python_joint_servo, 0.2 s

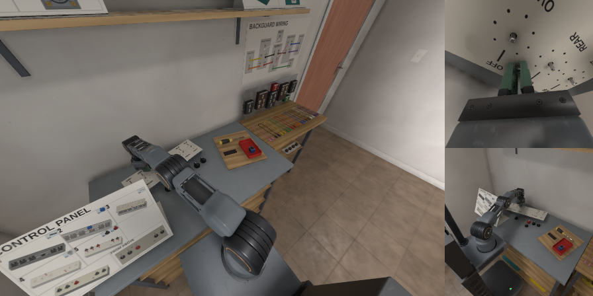R joints -18 75 32 0 72 135, 672 202 73, 1 1 -100, -89 45 0, 9. Torso joints 580. Base. Camera 9 123 750, 59 -39 -71, -54 -84 0
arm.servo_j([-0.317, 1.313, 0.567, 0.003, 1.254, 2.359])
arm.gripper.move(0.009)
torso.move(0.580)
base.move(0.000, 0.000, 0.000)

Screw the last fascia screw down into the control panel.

arm.servo_j([-0.314, 1.317, 0.556, 0.007, 1.264, 2.861])
arm.gripper.move(0.019)
